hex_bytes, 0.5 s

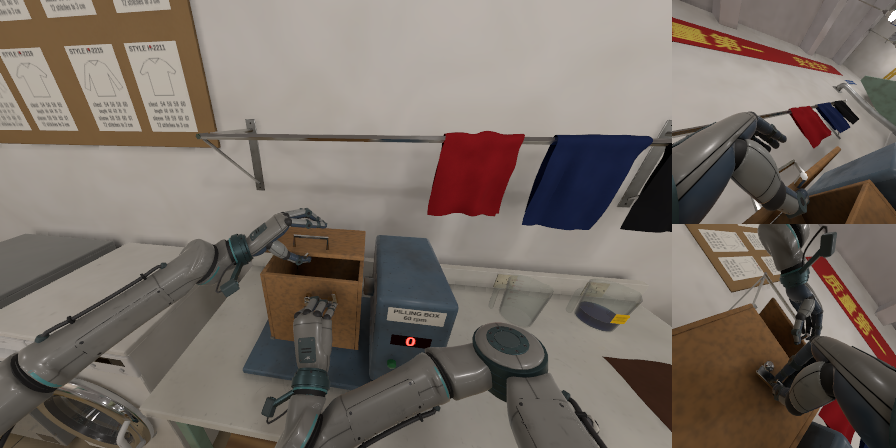R -40 400 375, 24 29 93, -25 -90 35, 2, tips 16 41 122, 21 59 122, 4 58 122, -12 56 120, -28 58 108. L -51 251 433, 81 47 35, -41 88 -23, 71, tips 16 -4 122, 21 -90 123, 4 -90 123, -12 -91 120, -28 -91 104. Camera 673, 0 44 90, 100 0 0

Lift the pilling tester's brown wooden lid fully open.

800800800800800800FFF7F28007F88008008008008008008008008008008008004906165409AF7114BE4417F27EA7F3800800800800800800800800800800800800
